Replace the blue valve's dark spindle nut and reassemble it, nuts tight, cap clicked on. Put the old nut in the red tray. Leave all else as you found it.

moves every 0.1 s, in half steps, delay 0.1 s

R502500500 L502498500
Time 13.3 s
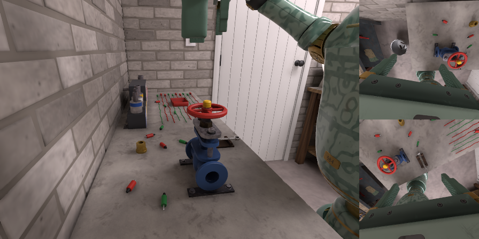C521 R530490401501600500511500599110e575452455 L505498307500600500511501599110e551463256

B500498504
B499492514
B498483527
B498474540
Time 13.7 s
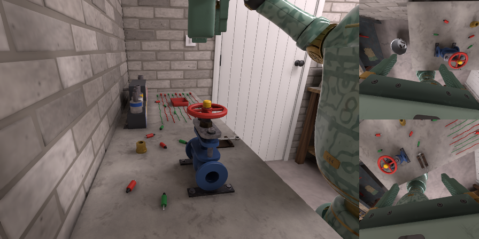C521 R529490400501600500508500600110e573453455 L506498305500600500509500600110e553463255

R503498504 L503498504 B498467551
B498462560
B498458568
B498454573
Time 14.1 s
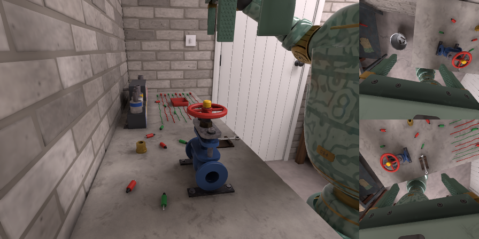C521 R524490396501600500489500599110e556452458 L520498298500600500490500599110e576463258

B498453575
B498453574
B498455571
B498458566
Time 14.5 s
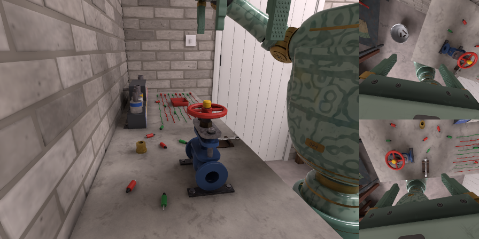C521 R520490390501600500469500595110e541452458 L535498294500600500470500595110e595463264

B498464558
B498470548
B499477537
B499485524
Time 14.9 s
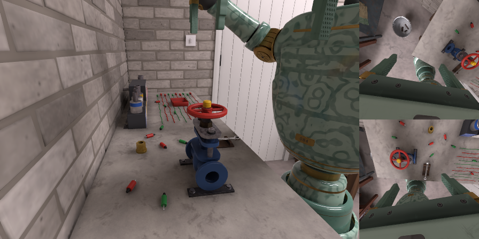C521 R516490385501600500453500588110e523452454 L548498292500600500454500589110e615463276

B499494510
hold
hold
hold
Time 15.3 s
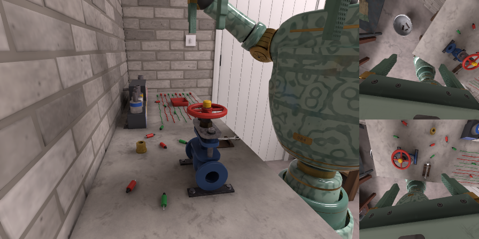C521 R516490384501600500451500587110e522452454 L550498292500600500452500588110e617463277

hold
hold
hold
R501504494500504500460
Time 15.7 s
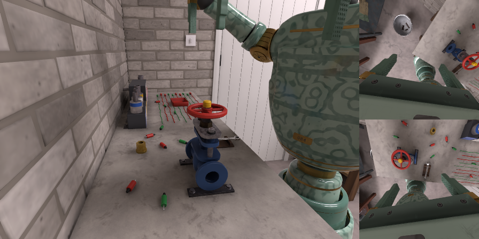C521 R516490384501600500451500587110e522452454 L550498292500600500452501588110e617463277

R502512484500508502460
R501524469500514502460
R501536455500520500463
R501550441498526500500
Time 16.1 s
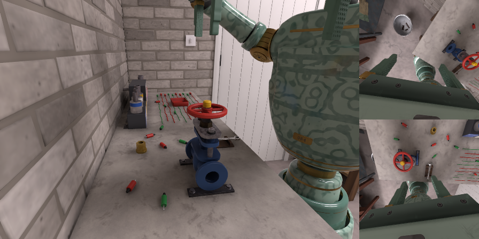C521 R517495377500600501461499592034e520455448 L550498292500600500452501588110e617463277

R502560433498528500500
R502566435500526500500
R503570441500524500500
R502568457498518502500
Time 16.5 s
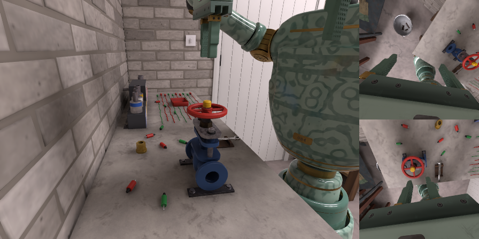C521 R517507365501600501477499597034e518460438 L550498292500600500452501588110e617463277

R500560474498510502500
R500542488498504500500
R501526496
hold
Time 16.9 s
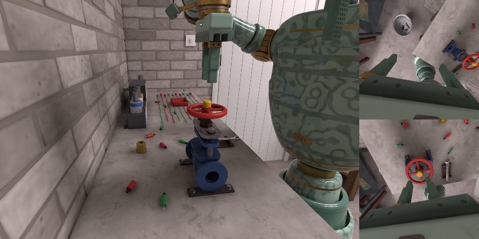C521 R517519360500600501484499599034e515467432 L550498292500600500452501588110e617463277

R502502502
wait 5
R500498502 L502498502
hold
hold
hold
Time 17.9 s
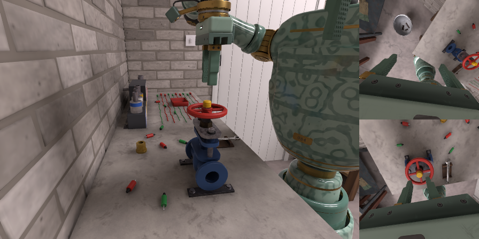C521 R517520360500600500484500599034e515468432 L550498292500600500452501588110e617463277

R500512502
R499526504
R499542504
R500550502
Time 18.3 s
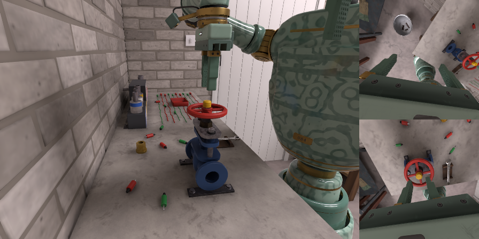C521 R517525361500600500484500599034e514471433 L550498292500600500452500588110e617463277

R502546500
R500534500
R500518500
hold
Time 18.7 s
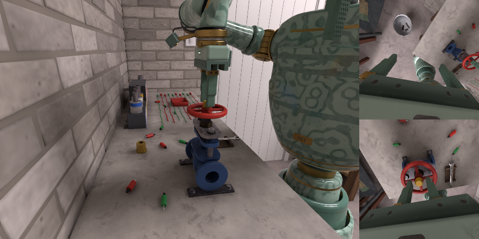C521 R517533360500600500484500599034e512476433 L550498292500600500452500588110e617463277

hold
R502498502
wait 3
R500500500500500500475
hold
hold
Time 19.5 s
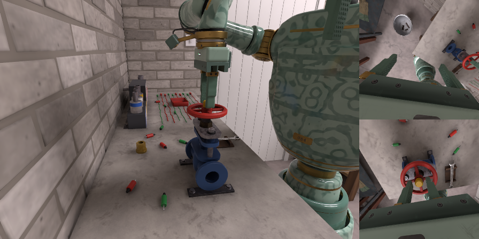C521 R517533360500600500484500599019e512476432 L550498292500600500452500588110e617463277

R502498502
R502494502
R502488502
R502478502
R502468502
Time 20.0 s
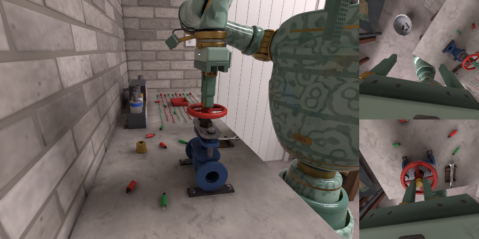C521 R517533360500600500484500599018e512476432 L550498292500600500452500588110e617463277

R501458506
R496470517
R483478535
R471484561
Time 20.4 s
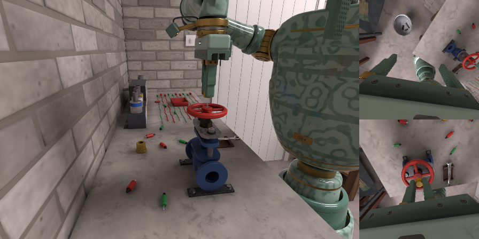C521 R517526362500600500484500599018e513472434 L550497292500600500452500588110e617462277

R466494582
R461500593
R458508595
R458518595e503522589
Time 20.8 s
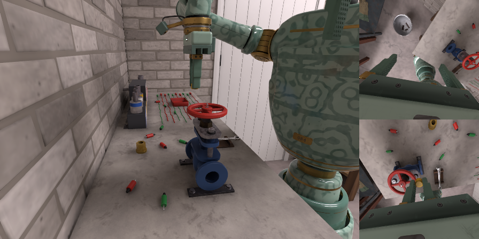C521 R508525380500600500484500599018e512472455 L550498292500600500452500588110e617463277

R459528593
R461538591
R462550585
R465562576500500500500
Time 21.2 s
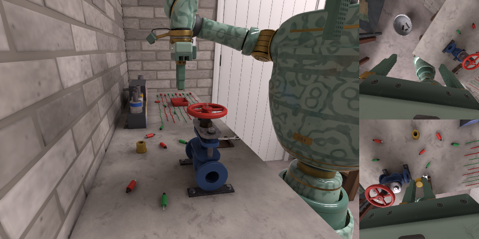C521 R499532400500600500484500599018e514479473 L550498292500600500452500588110e617463277

R469574565
R474584557
R481590545
R485594535
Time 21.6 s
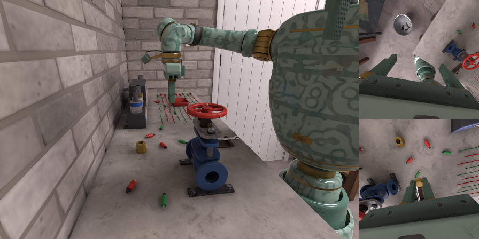C521 R492549414500600500484500599018e517488483 L550498292500600500452500588110e617463277

R489598524
R491602518
R494596511
R499582506
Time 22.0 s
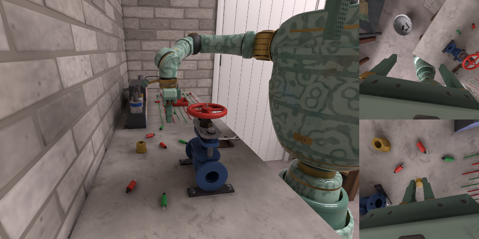C521 R490569419500600500484500599018e517495483 L550498292500600500452500588110e617463277

R500562502
R500540500
R500520500
R500506500
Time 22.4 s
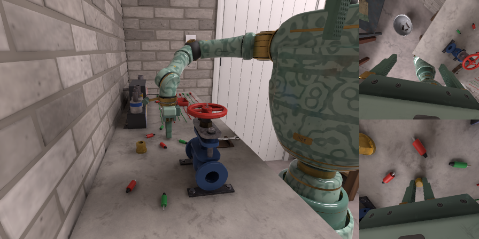C521 R490583420500600500484500599018e516501482 L550498292500600500452501588110e617463277

hold
hold
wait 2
R500504500500500500515
hold
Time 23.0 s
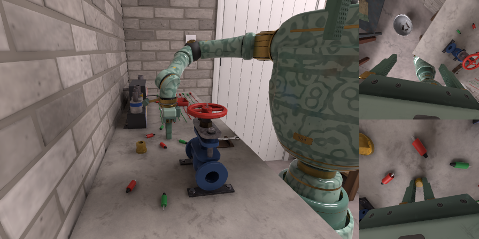C521 R490583420500600500484500599018e516501481 L550498292500600500452500588110e617463277

hold
hold
R502490500
R502480500
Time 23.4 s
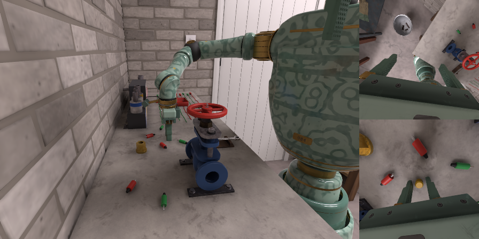C521 R489584420500600500484500599033e516502481 L550498292500600500452501588110e617463277

R502462500
R502440500
R503418495
R507402491
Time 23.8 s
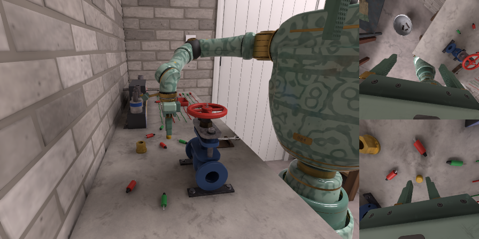C521 R490576420500600500484500599033e516498483 L550498292500600500452501588110e617463277

R511396482
R514394474
R519398463
R525406452e491448467
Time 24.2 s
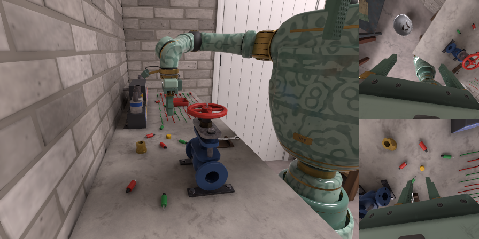C521 R492551415500600500484500599033e516487482 L550498292500600500452501588110e617463277

R529416439e487452451
R534426428
R538440419
R541454413
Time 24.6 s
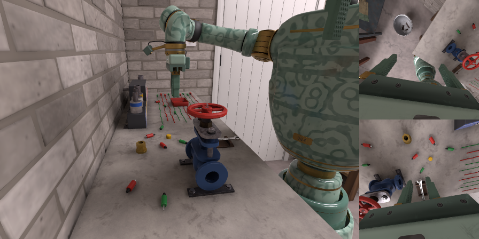C521 R497536403500600500484500599033e514480473 L550498292500600499452501588110e617463277

R542466407
R544474404
R546484402
R544494402
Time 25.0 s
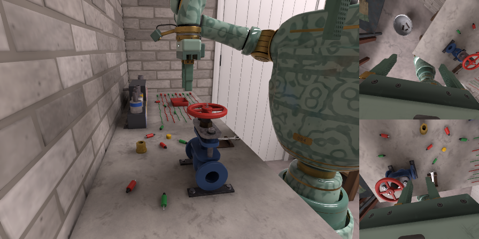C521 R507527383500600500484500599033e512474455 L550498292500600499452501588110e617463277

R541502411
R535512426
R523520450
R511524476
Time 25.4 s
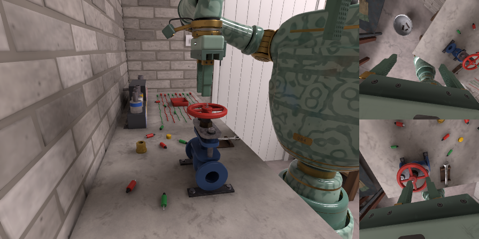C521 R516528364500600501484499599033e512473436 L550498292500600500452501588110e617463277

R503518495
R500508502
hold
hold
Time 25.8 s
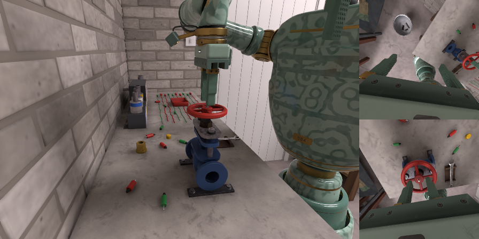C521 R517531360500600500484500599033e512476433 L550498292500600500452501588110e617463277

hold
hold
R500498500500500500540
R500498500500500500540
R502500500500500500540
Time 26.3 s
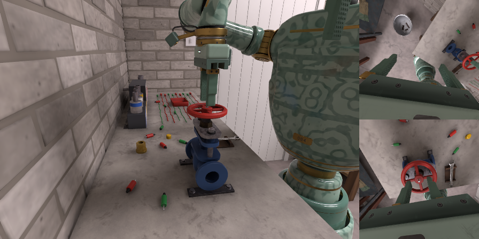C521 R517531360500600500484500599055e512476433 L550498292500600500452500588110e617463277

R502500502500500500540
hold
hold
R500506500
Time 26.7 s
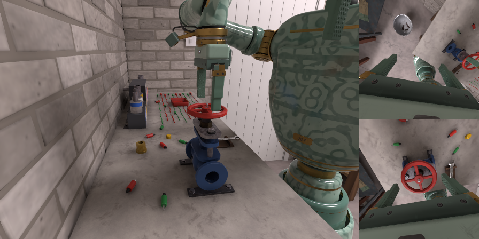C521 R517532360500600500484500599110e512476433 L550498292500600500452500588110e617463277

R500518500
R500524500500502502500
R500524500
R502518500500500500500
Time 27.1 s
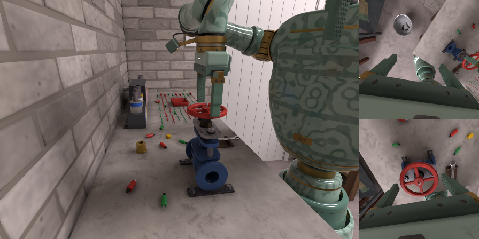C521 R517536360500600500485500599110e512478432 L550498292500600500452501588110e617463277

hold
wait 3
R500500502
hold
hold
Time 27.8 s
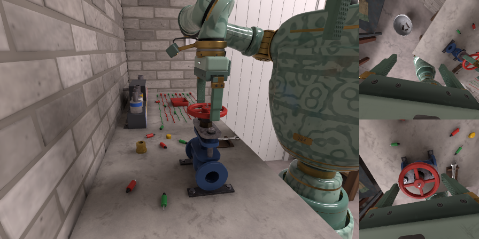C521 R517537360500600500485500599110e512479432 L550498292500600500452500588110e617463277

hold
R500498500500500500478
hold
hold
hold
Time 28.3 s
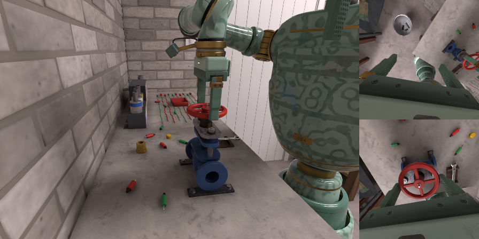C521 R517537360500600500485500599099e512479432 L550498292500600500452501588110e617463277

R502492500
R502482502
R502468502
R505454503
R518454509
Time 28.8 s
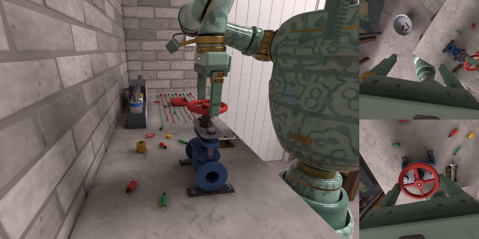C521 R517533360500600500485500599099e512475433 L550498292500600500452501588110e617463277

R539470520
R559492531
R573514540
R575540541
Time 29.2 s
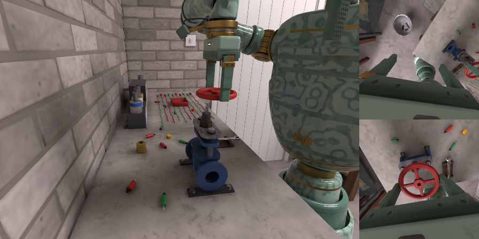C521 R524528364499600500485500599099e513473436 L550498292500600500452500588110e617463277

R568564538
R555582530e486560502
R542594522e488564498
R531600516e491562495
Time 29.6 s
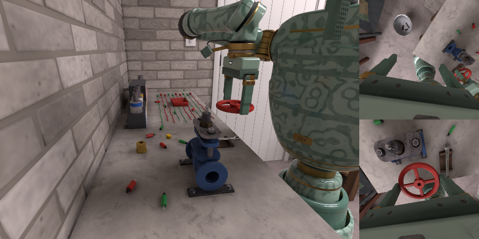C521 R540543373500600500485500599099e509485438 L550498292500600500452500588110e617463277

R524602513e495562493
R516602510e497564494
R511604506
R507596503
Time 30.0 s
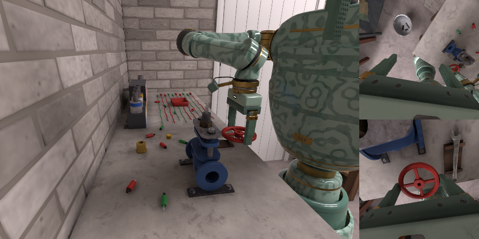C521 R544563375500600500485500599099e509495437 L550498292500600500452500588110e617463277

R502584502500498500500
R500562500
R500540500
R502520502
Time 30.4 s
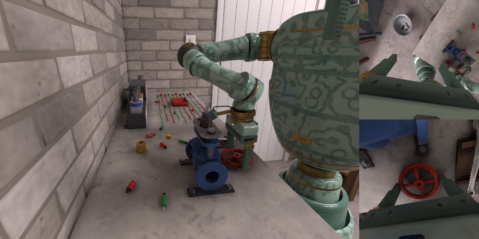C521 R545582375500600500484500599099e510506435 L550498292500600500452501588110e617463277

R502506502
hold
hold
hold
hold
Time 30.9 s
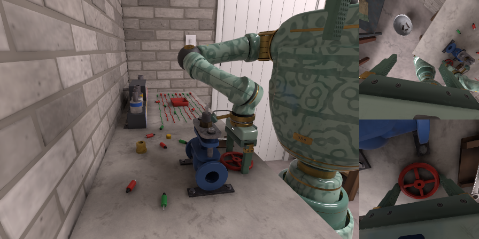C521 R545584375500600500484500599099e510508435 L550498292500600500452501588110e617463277

R500506502500500500511
hold
hold
hold
R500500500
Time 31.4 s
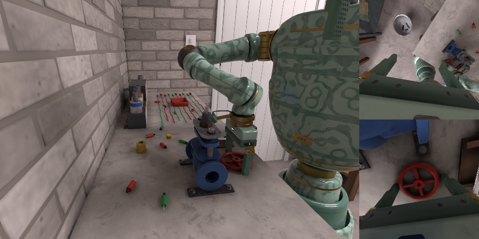C521 R545584375500600500484500599109e510508435 L550498292500600500452500588110e617463277

R500490500
R500468500
R502442502
R500422500
